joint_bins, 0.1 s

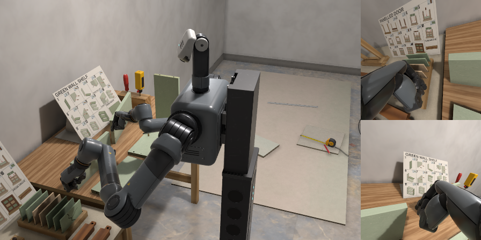R joints 4 37 -38 128 -22 -84 101, 528 -184 136, 48 16 -86, 67 -70 25, 0, tips 24 43 81, 23 47 124, 6 44 75, -13 40 67. L joints 21 58 -43 126 26 -86 96, 520 205 85, -3 -21 -98, -83 -55 14, 0, tips 23 -44 81, 23 -47 124, 6 -44 75, -13 -40 67. Torso joints 621. Base. Camera -272 1292 1092, 26 -83 -48, -96 -29 -1

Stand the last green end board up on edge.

129 128 128 127 129 128 128 0 128 128 128 128 128 128 128 128 128 128 128 128 129 127 128 126 128 128 127 0 128 128 128 128 128 128 128 128 128 128 128 128 128 113 128 124
